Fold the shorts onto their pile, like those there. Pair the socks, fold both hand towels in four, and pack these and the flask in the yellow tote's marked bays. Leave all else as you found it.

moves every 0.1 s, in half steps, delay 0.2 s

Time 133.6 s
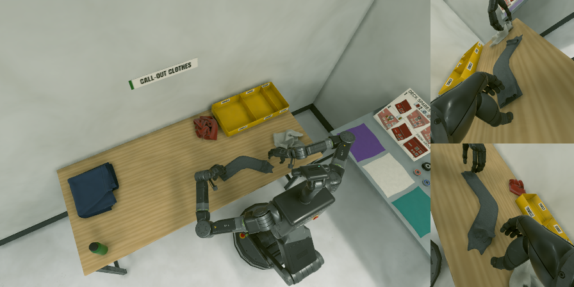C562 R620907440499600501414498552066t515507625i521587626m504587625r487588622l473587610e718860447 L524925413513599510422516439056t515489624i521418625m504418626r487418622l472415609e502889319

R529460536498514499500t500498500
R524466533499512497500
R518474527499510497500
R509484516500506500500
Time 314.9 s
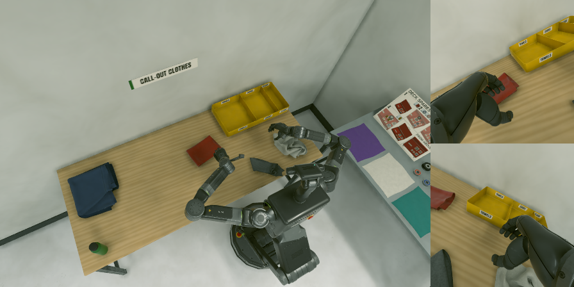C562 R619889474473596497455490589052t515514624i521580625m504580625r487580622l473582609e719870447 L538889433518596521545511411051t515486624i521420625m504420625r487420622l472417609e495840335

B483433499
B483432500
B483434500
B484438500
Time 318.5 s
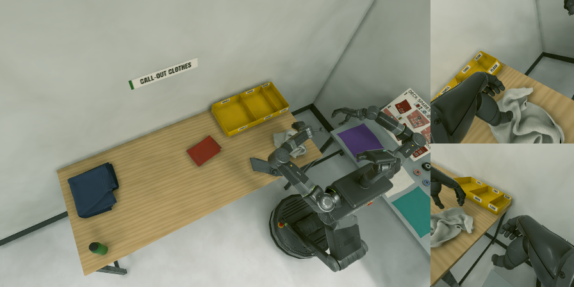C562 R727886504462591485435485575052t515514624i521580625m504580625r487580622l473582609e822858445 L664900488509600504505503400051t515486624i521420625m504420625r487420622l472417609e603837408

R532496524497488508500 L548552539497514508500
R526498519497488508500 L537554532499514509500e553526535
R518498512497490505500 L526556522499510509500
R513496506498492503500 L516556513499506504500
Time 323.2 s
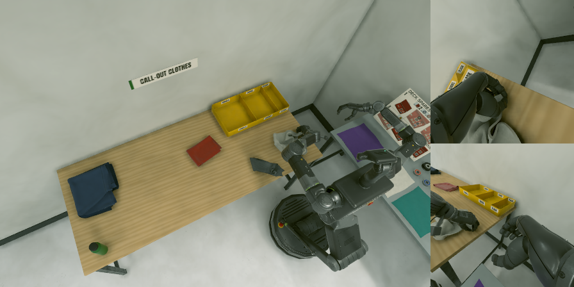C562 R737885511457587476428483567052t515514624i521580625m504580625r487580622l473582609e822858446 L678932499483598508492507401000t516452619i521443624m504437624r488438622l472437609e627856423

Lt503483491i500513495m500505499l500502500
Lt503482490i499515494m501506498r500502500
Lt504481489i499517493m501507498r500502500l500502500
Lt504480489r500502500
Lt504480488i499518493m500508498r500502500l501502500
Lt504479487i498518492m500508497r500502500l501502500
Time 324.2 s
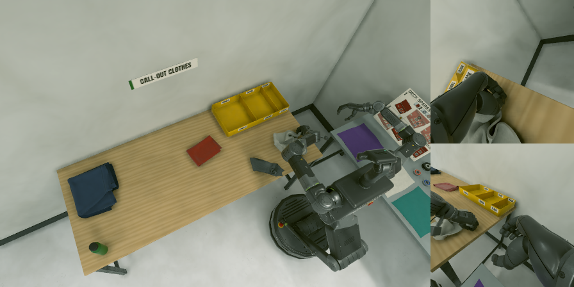C562 R737885511457587476428483567052t515514624i521580625m504580625r487580622l473582609e822858446 L678932499483598508492507401000t514448618i519443625m503441624r488445622l473442609e627856423

Ll500501500
hold
Lr500501500
L499494497l500501500
L498482496501498496500
L496466495502498494500
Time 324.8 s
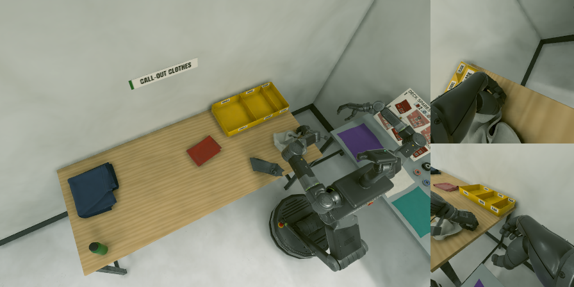C562 R737885511457587476428483567052t515514624i521580625m504580625r487580622l473582609e822858446 L678932499483598508492507401000t514448619i517442625m503441624r488445622l473444609e627856423

L493450493503498492500
L491436492505496489500
L489426488507490490500e473458487
L487422487508486491500
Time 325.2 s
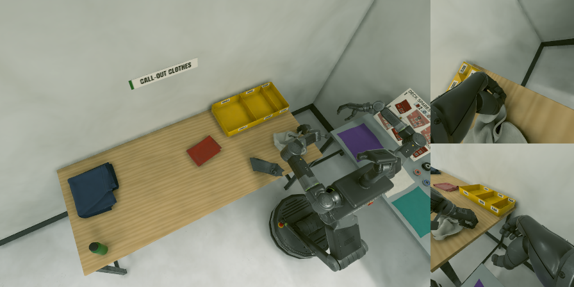C562 R737885511457587476428483567052t515514624i521580625m504580625r487580622l473582609e822858446 L678924498488599510494509401000t514448619i517442625m503441624r488446622l473444609e622852421

L488418485510482492500
L485418483511478495500
L483418482511476495500e491454489
L483422479511478495500
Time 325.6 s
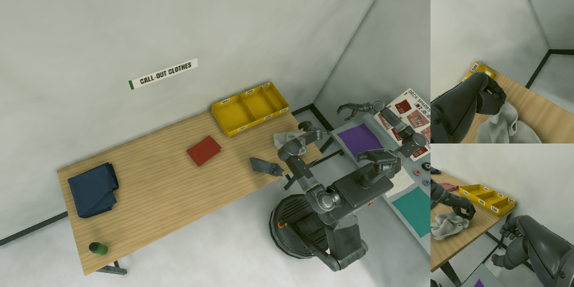C562 R737885511457587476428483567052t515514624i521580625m504580625r487580622l473582609e822858446 L675908496493599515505516401000t514448619i517442625m503441624r488446622l473444609e617843418

L483426479509480497500
L482434481509482497500
L485448483508484498500
L487460487506488499500
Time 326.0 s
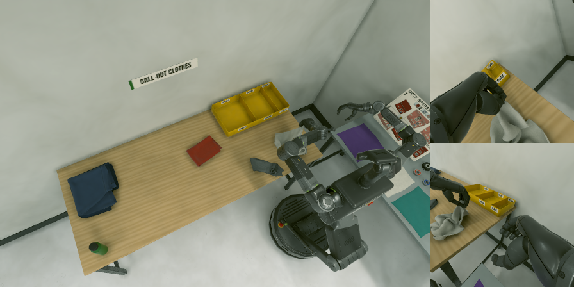C562 R737885511457587476428483567052t515514624i521580625m504580625r487580622l473582609e822858446 L671890492493597522523524406000t513448619i517443625m503441624r488446622l473444609e614835415

L494478491503494499500
hold
hold
hold
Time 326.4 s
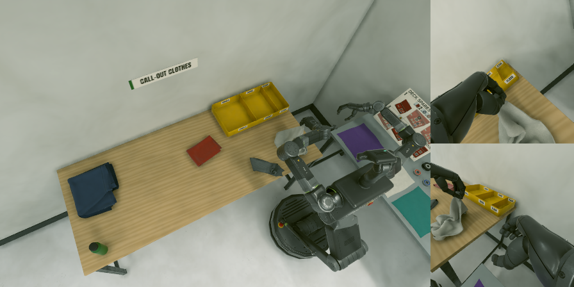C562 R737885511457587476428483567052t515514624i521580625m504580625r487580622l473582609e822859446 L670885490492597525528526408000t513448619i517443625m503441624r488446622l473444609e613833414

hold
hold
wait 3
R499492497499500502500t500499500m500501500r500501500l500501500 L494484494500498500500
R499486497498502503500i500501500r500502500e500502500 L492468490503496499500e500478493
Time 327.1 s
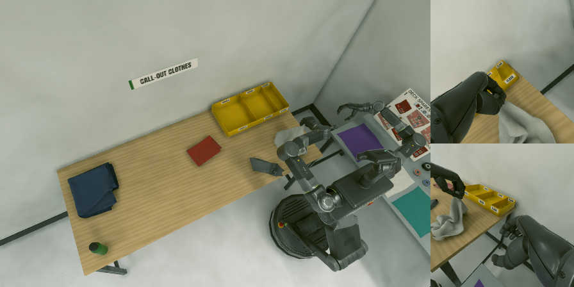C562 R737885511457587476428483567052t515514624i521580625m504580625r487580622l473582609e822858446 L670885490492597525528526408000t513448619i517443625m503441624r488446622l473444609e613833414

R499482497497504505500t500499500m500501500l500501500e501498498 L488452485506494502500
R498480496494506506500t500498500i500502500m500502500l500501500e504490498 L486444481507492504500
R496474495493508507500m500501500e502494497 L486434478508492503500
R496470495493508507500t500498500i500502500m500502500r500502500l500502500e501498498 L483428479506490502500
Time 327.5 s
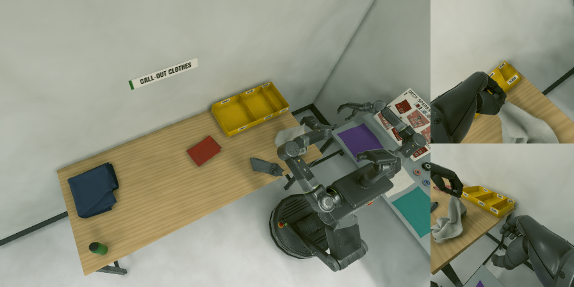C562 R737882511453585475430482569054t515513624i521581625m504581625r487582622l473584609e822858446 L668877488490596528532530410000t513448619i517443625m503441624r488446622l473444609e612827411

R494470494493506507500m500501500l500501500e501496498 L483420482508490503500
R492470494493506510500t500498500m500502500l500501500e505492496 L484426480507490504500
R492472494493508510500t500499500i500501500m500501500e503496495 L486426481508492503500
R492470494493508507500t500499500m500501500r500501500l500501500e502498497 L485424483508492503500
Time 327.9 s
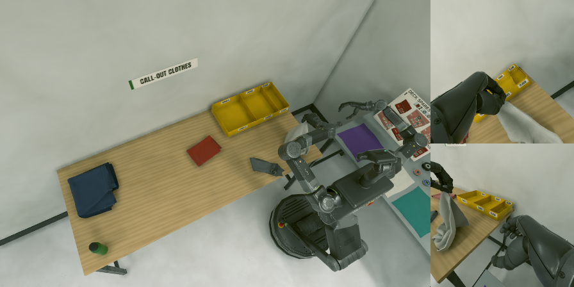C562 R735877510447580473435482574058t515511624i521583625m504583625r487584622l473586609e823857445 L664861484486594532537535414000t513448619i517443625m503441624r488446622l473444609e611819407

R491470492493508507500i500501500m500501500l500501500e502494497 L487422484508490503500
R491468492493508510500t500499500i500502500r500502500l500501500e505490496 L488422485507490504500
R491468492493510510500i500501500m500501500l500501500 L489420488505494503500
R488466492493510510500t500498500i500501500m500501500l500501500 L491418489505496503500
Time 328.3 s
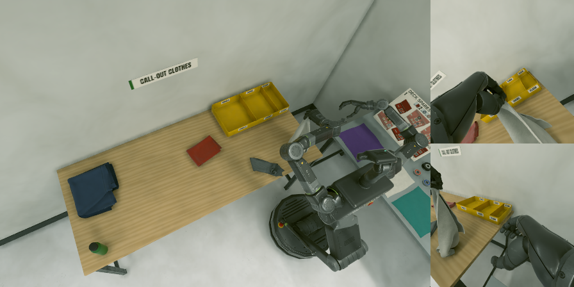C562 R734871509442576472440483578059t515510624i521584625m504584625r487584622l473587609e824856444 L662848482482592536541540418000t513448619i517443625m503441624r488446622l473444609e612811403

R485466490491510511500m500501500 L492414490505494503500
R482464488491512511500i500501500m500501500r500501500l500501500 L492414490505494503500e517462482
R481466485492512512500m500501500 L494414491505496503500e518462481
R480466487492512512500t500499500i500502500m500502500r500501500l500501500 L492414490505496503500e518464481
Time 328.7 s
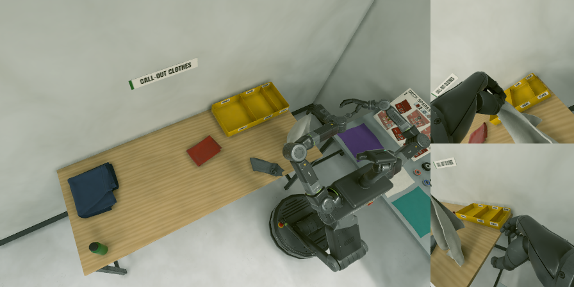C562 R731865508434570472447483583062t515508624i521585625m504585625r487586622l473588609e825854443 L660830480479590538544543421000t513448619i517443625m503441624r488446622l473444609e614805399

R478468486492512512500m500501500 L492420490505496503500e518470483
R477466485492512512500t500498500m500501500r500501500 L489424491506496502500e517472485
R475468483492510509500 L488430489506494502500
R474470485493510510500i500501500m500501500r500502500l500501500 L486434488505494503500
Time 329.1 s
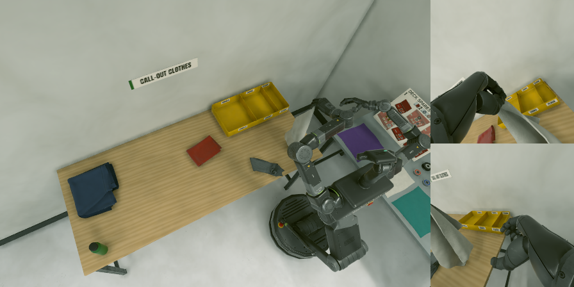C562 R726857505425561475457485589065t515507624i521587625m504587625r487587622l473590609e825853442 L658811479475588541545547424000t513448619i517443625m503440624r488446622l473444609e617798395

R472472484492510512500 L479442484505494503500
R472474484493510510500t500499500m500501500 L473448480503496502500i503521491
R469474482493510510500m500501500 L460450473503496502500
R466474480493510510500i500501500m500501500l500502499 L450454467502494501500
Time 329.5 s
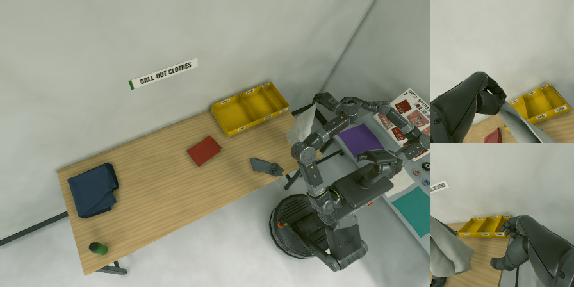C562 R721852502420555477464487592067t515506624i521588625m504587625r487588622l473589609e825853442 L655800477472586542547550428000t513448619i517443625m503440624r488446622l473444609e618794392

R464476478493510510500 L439458462502494501500t507477486m502510496e476490460
R464478478494510508500t500499500m500501500r501501500 L436462460502494501500e471492457
R466480480494510508500l499503499 L437466458502494501500e469498460
R469482482494508508500r500501500 L440472460502494501500r500501500e469502463
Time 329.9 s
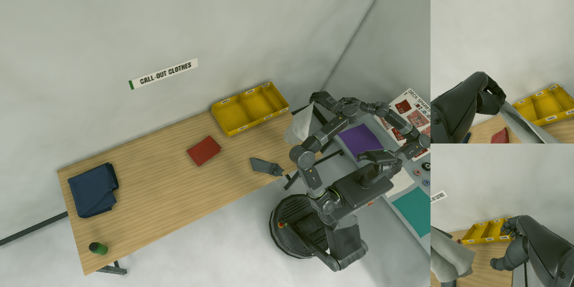C562 R714847499414548481472489595068t515506624i521588625m504588625r487589622l474588609e824854444 L644791470470586542549552430000t513448619i516443625m503440625r488446622l473444609e613792384

R474488485496506507500 L449480468
R479490488497504505500 L462486477502498501500
R488494492 L480492487
R495496497 L493496493
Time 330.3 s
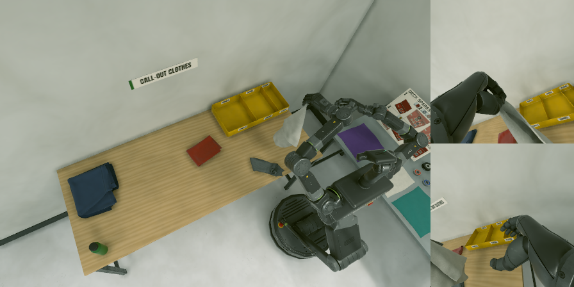C562 R708843495411542484478491597069t515505624i521588625m504589625r487590622l473589609e822855447 L632786462468585542551553432000t514448619i517443625m503440625r488447622l473444609e607793377

R498498499500502500500
hold
R499498497 L497498498
hold
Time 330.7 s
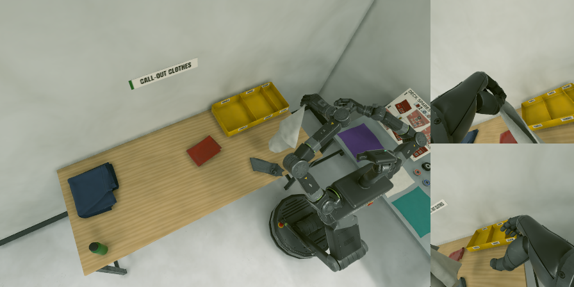C562 R707843495411542485479491597069t515505624i521588625m504589625r487590622l473589609e821855447 L632785462468585542551553433000t514448619i517443625m503440625r488447622l473444609e607793377

hold
L497498498
L497498498
hold
